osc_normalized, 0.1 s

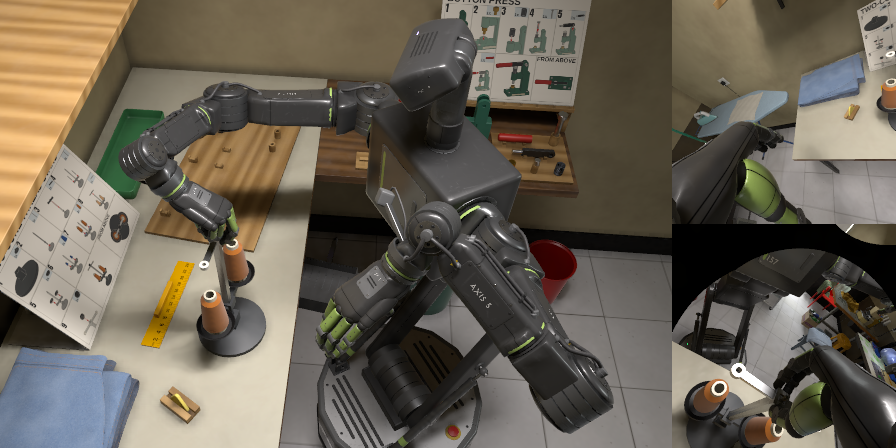R 457 -103 338, 2 2 -100, -80 60 0, 17, tips 15 30 124, 24 62 125, 6 62 126, -10 43 56, -22 42 51. L 342 258 447, 0 -1 -100, -100 0 0, 96, tips 15 12 123, 21 -106 124, 4 -106 125, -13 -107 122, -28 -104 102. Base. Camera 633 724 1311, -31 -58 -75, -89 45 2

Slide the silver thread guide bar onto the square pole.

[0.001, 0.000, 0.010, 0.000, 0.000, 0.000, 0.94, 0.000, 0.000, 0.000, 0.000, 0.000, 0.000, 0.000, 0.000, 0.000, 0.000, 0.000, 0.000, 0.000, 0.000, 0.000, 0.000, 0.000, 0.000, 0.000, 0.000, 0.000, -1.00, 0.000, 0.000, 0.000, 0.000, 0.000, 0.000, 0.000, 0.000, 0.000, 0.000, 0.000, 0.000, 0.000, 0.000, 0.000, 0.000, 0.000, 0.000]
